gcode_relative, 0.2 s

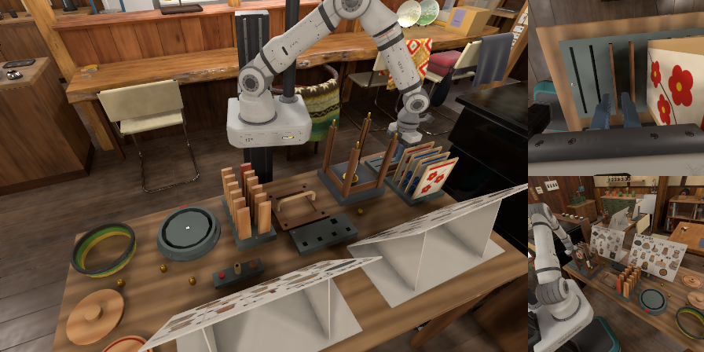R 296 512 77, 4 1 -100, 96 27 4, 16. Base. Camera 1044 -35 693, -74 4 -67, 7 100 -2

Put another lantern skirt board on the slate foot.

G91 G1 X-0.8 Y-0.4 Z-27.5
